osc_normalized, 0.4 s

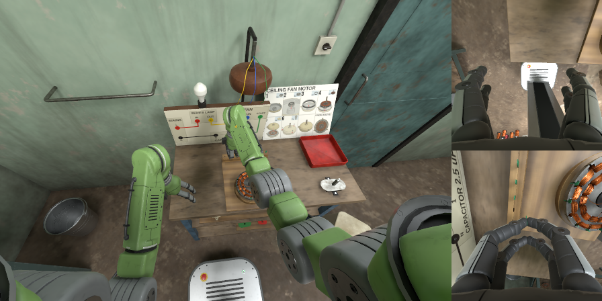R 609 -97 115, 1 0 -100, -98 -18 -1, 0, tips 18 -4 145, 18 6 146, -18 5 145, -18 -4 146. L 381 160 187, 0 0 -100, 0 -100 0, 126, tips 18 74 147, 18 -74 147, -18 -74 147, -18 74 147. Base. Camera 108 -7 826, 59 -6 -80, -11 -99 0

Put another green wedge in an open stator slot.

[-0.387, -0.043, 0.008, 0.007, 0.004, 0.440, 1.00, 0.000, 0.000, 0.000, 0.000, -0.007, 0.001, 0.000, 0.000, 0.000, 0.000, 0.000, 0.000, 0.000, 0.000, 0.000, 0.000, 0.000, 0.000, -1.00, 0.000, 0.000, 0.000, 0.000, 0.000, 0.000, 0.000, 0.000, 0.000, 0.000, 0.000, 0.000, 0.000, 0.000, 0.000]
